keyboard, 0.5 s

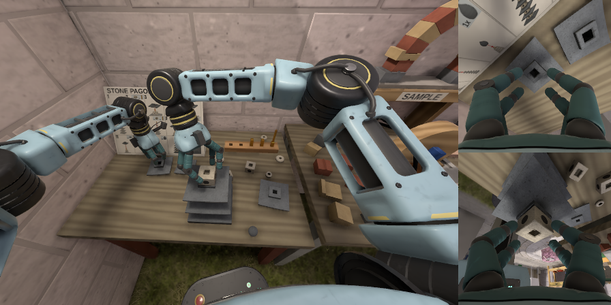R -64 343 252, 26 92 -29, 73 0 68, 50, tips 18 -33 131, 19 33 131, -19 33 131, -19 -33 132. L -302 474 416, 0 100 0, 77 0 -64, 36, tips 19 26 131, 19 -26 131, -19 -26 131, -19 26 131. Base. Camera 1251, 0 74 68, 100 0 0

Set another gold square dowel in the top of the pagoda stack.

R> d30 r26 w38 i1 q4 j2 x25 thumb 0 13 0 index 0 -12 -1 middle 0 -12 0 ring 0 13 0
